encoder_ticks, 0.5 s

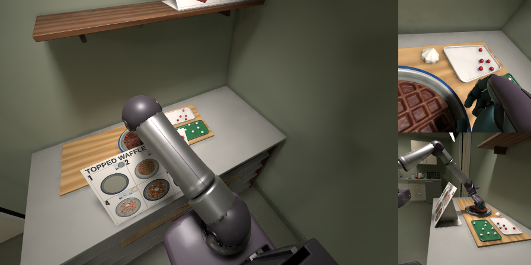R joints -17 61 -8 74 -46 41 112, 686 40 65, 7 3 -100, 49 -87 1, 9, tips 18 29 107, 17 64 108, 6 43 74, -10 41 65, -21 39 59. Torso joints 746. Base. Camera 10 117 807, 56 -32 -76, -49 -87 0
1849,2736,1962,2890,1520,2514,3319,9,18,29,107,17,64,108,6,43,74,-10,41,65,-21,39,59,746,0,0,2048

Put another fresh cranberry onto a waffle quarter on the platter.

2010,2782,1979,2797,1447,2392,3105,10,18,29,107,17,64,108,6,43,74,-10,40,66,-21,39,59,746,0,0,2048
